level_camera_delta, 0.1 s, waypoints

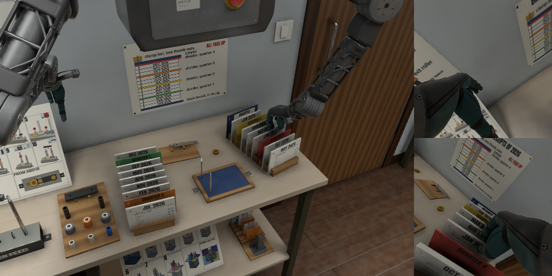R 252 807 1087, -7 99 12, -55 -14 82, 1, tips 15 39 124, 23 55 125, 5 55 124, -10 40 60. L -463 620 955, 0 100 0, 39 0 -92, 96, tips 15 12 123, 21 -106 124, 4 -106 125, -13 -107 122. Base. Camera 915, 0 61 79, 100 0 0

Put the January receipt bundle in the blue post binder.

R500499501499499499499t503520491i498490496m500491495r500501498 L500500500 B500500500
